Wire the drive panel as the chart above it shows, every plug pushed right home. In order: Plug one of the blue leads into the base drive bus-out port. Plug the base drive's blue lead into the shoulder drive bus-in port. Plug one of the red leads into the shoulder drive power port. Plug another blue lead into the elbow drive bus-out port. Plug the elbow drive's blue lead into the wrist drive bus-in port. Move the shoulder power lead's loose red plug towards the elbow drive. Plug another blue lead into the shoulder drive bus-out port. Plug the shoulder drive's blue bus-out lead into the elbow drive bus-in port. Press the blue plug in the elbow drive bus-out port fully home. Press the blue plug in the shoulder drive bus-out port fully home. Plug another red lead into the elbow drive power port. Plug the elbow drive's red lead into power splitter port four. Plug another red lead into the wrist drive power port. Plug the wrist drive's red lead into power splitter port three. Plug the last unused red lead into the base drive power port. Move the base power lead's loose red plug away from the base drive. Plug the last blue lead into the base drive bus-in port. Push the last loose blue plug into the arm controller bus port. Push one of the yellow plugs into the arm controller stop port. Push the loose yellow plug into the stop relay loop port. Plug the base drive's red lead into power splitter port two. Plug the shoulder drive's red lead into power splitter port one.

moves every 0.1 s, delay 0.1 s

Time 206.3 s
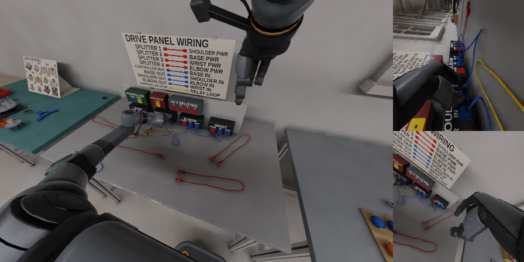C544 R528540320499600500534501594016t517524624i526569625m506544575r487540567e599508258 L452636407531563571405523521007t515468622i525436624m506455564r486457557e408593297 E520544

L490488466500494500500i500496501m500500506r500502506
L490482460501491501500m500500506r500502507
L492473459501488501500m500500506r500501505
L497464463501486501500t501501500m500501505r500500504
R502500499 L502457470500485501500r500500502
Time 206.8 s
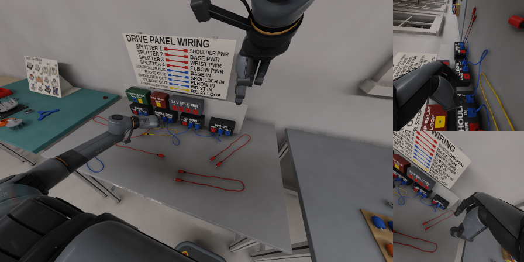C544 R528540320499600500534501594016t517524624i526569625m506544575r487540567e599508258 L447626388517563575402521505015t516475623i525431625m506456572r487460565e390586277 E520544

L504452477500485501500m500500502
L505453482500486501500
L505462487500489501500
L504473490500492500500
L502477492500493500500
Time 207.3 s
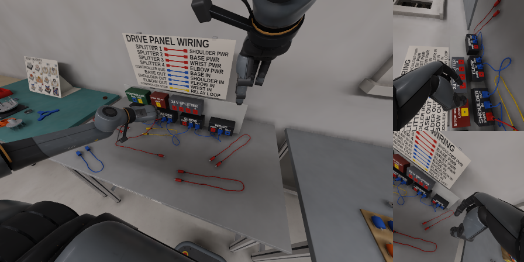C544 R528540320499600500534501594016t517524624i526569625m506544575r487540567e599508258 L447602378496563577404519480016t517475623i525431625m506456575r487460566e379558266 E520544

L501478493500494501500
L503481493500495501500
L504485494
L505488494500499500500
Re500500499 L501489496500498500500e500497498
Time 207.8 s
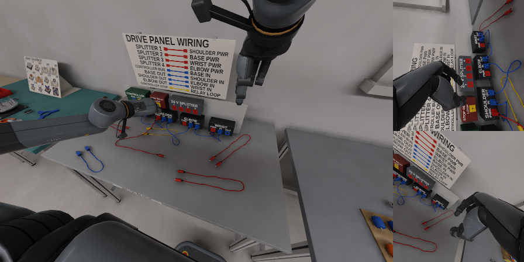C544 R528540320499600500534501594016t517524624i526569625m506544575r487540567e599508258 L448592375489563577406519472016t517475623i525431625m506456575r487460566e381540264 E520544

L498489497500496501500e497504491
L496491495499495502500e497506490
L498490495500496502500e498506492
L500484495e498504492
L500479493500498501500e498503490
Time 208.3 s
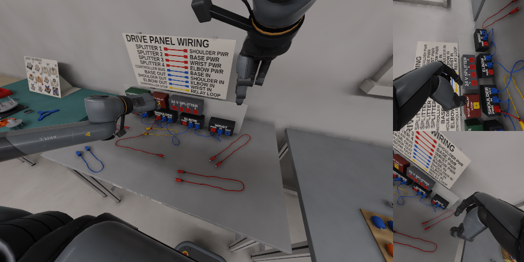C544 R528540320499600500534500594016t517524624i526569625m506544575r487540567e599509258 L448586373485563576407518466016t517476623i525431625m506456575r487460566e380541260 E520544

L500483494e498502492
Le500501497
Le500500500
L500500501e500500500
Le500506508
